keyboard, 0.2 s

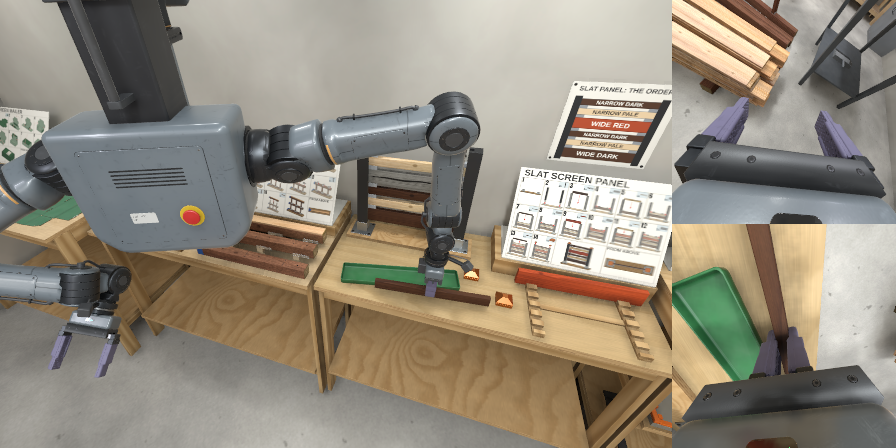R 263 795 739, 0 100 1, -25 0 -97, 15. L -624 709 447, -19 59 -79, -97 -22 8, 94. Base. Camera 840, -2 58 81, 100 4 0

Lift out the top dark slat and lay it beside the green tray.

R> f18 z19
